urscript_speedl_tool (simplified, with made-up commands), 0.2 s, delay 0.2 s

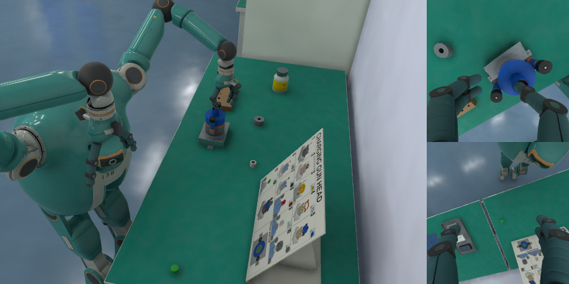R -232 672 720, 0 100 0, 47 0 88, 126, tips 0 -75 146, 12 74 147, -12 74 147. L 69 913 1339, -1 100 -1, -78 -1 -62, 56, tips 0 37 145, 12 -36 146, -12 -36 146. Base. Camera 1067, 2 64 77, 100 -3 0

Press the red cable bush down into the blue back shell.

right: speedl(in_tool([0.000, 0.000, 0.000, 0.00, 0.00, 0.00]), a=5)
right: rq_move(0)
right: set_thumb([0.000, 0.000, 0.000])
right: set_index([0.000, 0.000, 0.000])
right: set_middle([0.000, 0.000, 0.000])
left: speedl(in_tool([0.000, 0.001, 0.012, 0.00, 0.00, 0.00]), a=5)
left: rq_move(142)
left: set_thumb([0.000, 0.000, 0.000])
left: set_index([0.000, 0.000, 0.000])
left: set_middle([0.000, 0.000, 0.000])
set_base([0.000, 0.000, 0.00])
